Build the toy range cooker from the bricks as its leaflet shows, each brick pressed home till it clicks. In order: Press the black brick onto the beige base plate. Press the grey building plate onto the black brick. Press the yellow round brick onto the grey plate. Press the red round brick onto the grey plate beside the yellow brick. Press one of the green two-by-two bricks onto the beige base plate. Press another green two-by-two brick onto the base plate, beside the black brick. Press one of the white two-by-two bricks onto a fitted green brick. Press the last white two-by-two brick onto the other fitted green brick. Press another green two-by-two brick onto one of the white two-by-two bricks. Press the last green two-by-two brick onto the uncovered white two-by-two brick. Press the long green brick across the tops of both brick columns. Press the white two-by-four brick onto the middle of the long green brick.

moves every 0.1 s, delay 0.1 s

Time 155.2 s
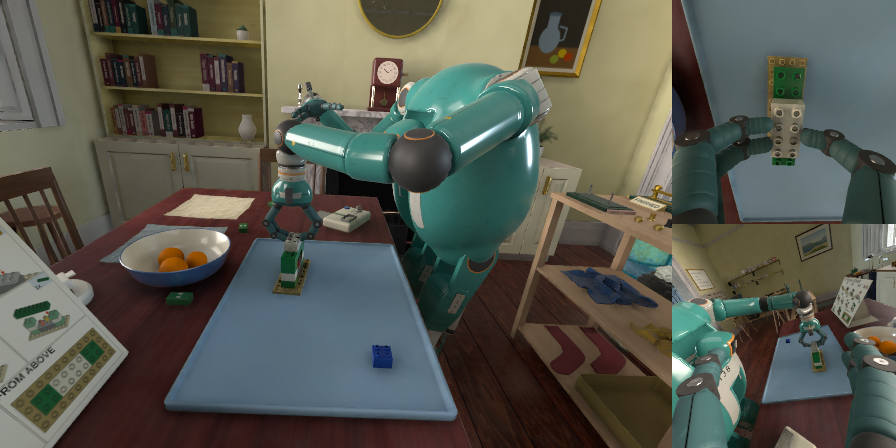C522 R486520517514511402405529489126t500425646i512574647m488574647e534556597 L478585421501600500600499494029t500526630i512480631m488480631e533527371

L500474500500500501500t500512505i500483507m500483507
L503470500500500507500t500510507i500486507m500486507
L508472500500500512500i500490506m500490506e513486482
L513474500500500516500
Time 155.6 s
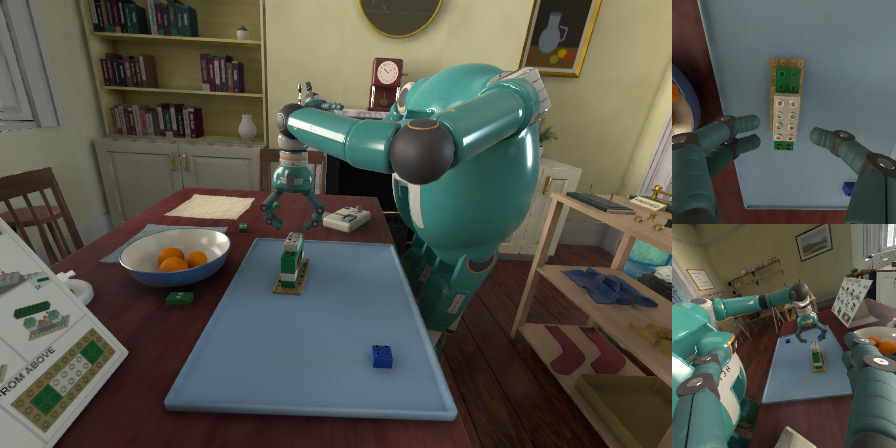C522 R486520517514511402405529489126t500425646i512574647m488574647e534556597 L479575422494600499600506494056t500538635i512464637m488464637e535522367

L516476501500500517500
L520480501500500517500
L522482501500500517500
L524484500500500516500
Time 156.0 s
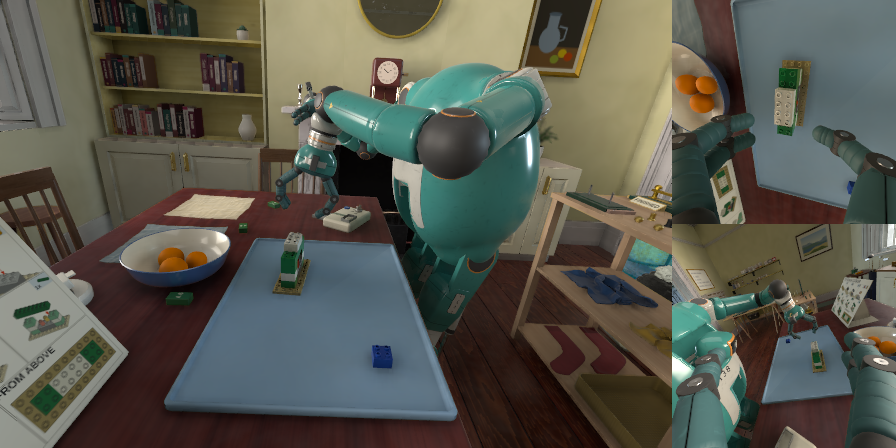C522 R486520517514511402405529489126t500425646i512574647m488574647e534556597 L485565422469595499595531494060t500539638i512462638m488462638e544519359

L524485500500500516500
L521488501500500513500
L516490501500500510500
L508494500500500506500
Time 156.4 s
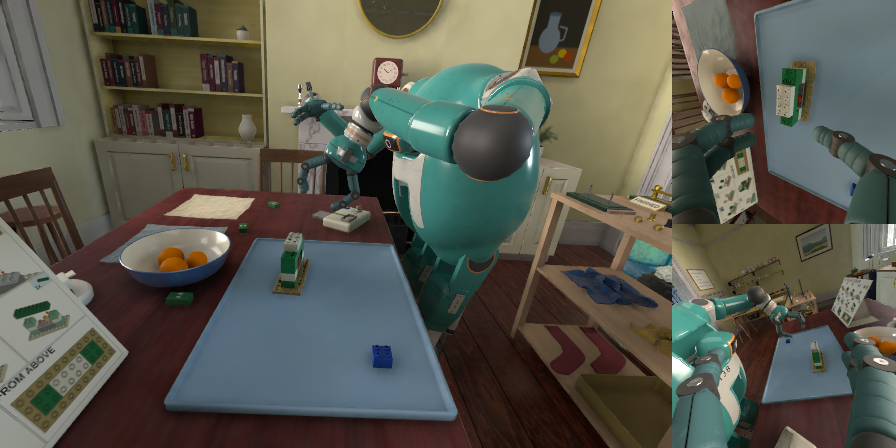C522 R486520517514511402405529489126t500425646i512574647m488574647e534556597 L495558422449586499586551494060t500539637i512462638m488462638e552518354

hold
L500501500
hold
hold
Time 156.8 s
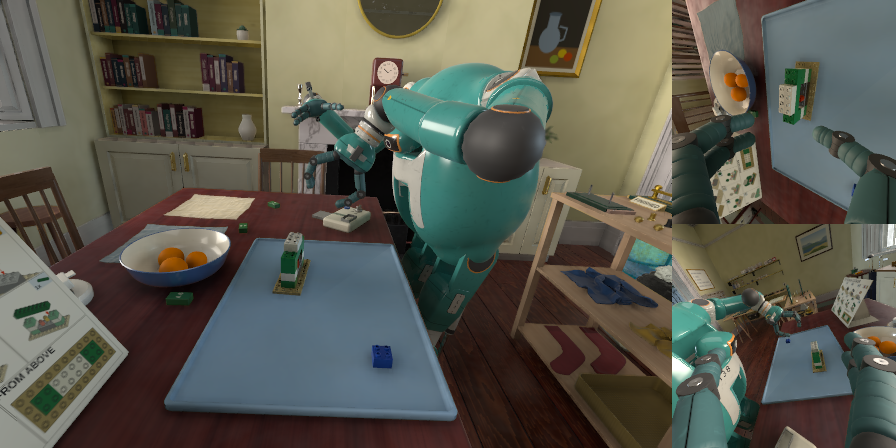C522 R486520517514511402405529489126t500425646i512574647m488574647e534556597 L496557422446584499584554494060t500539637i512462638m488462638e553518353

hold
hold
hold
hold
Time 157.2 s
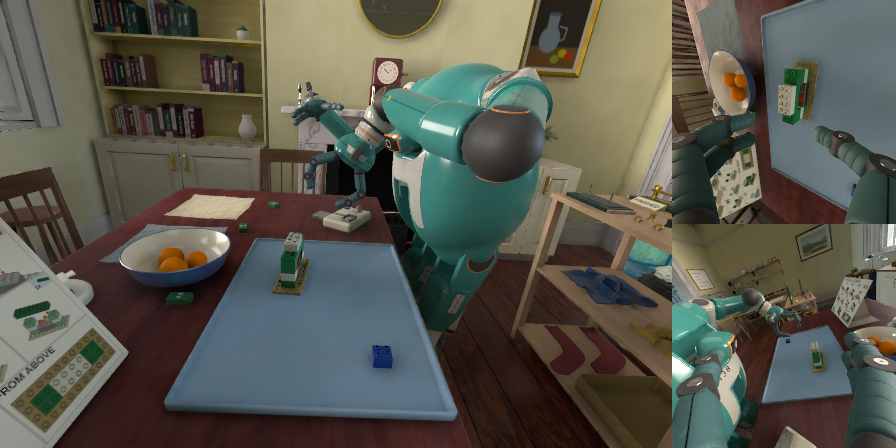C522 R486520517514511402405529489126t500425646i512574647m488574647e534556597 L496557422446584499584554494060t500539637i512462638m488462638e553518353

hold
hold
hold
hold
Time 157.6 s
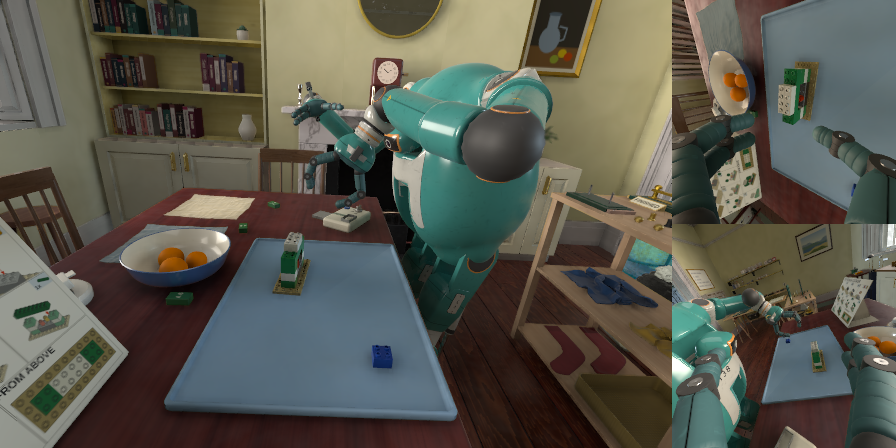C522 R486520517514511402405529489126t500425646i512574647m488574647e534556597 L496557422446584499584554494060t500539637i512462638m488462638e553518353

done
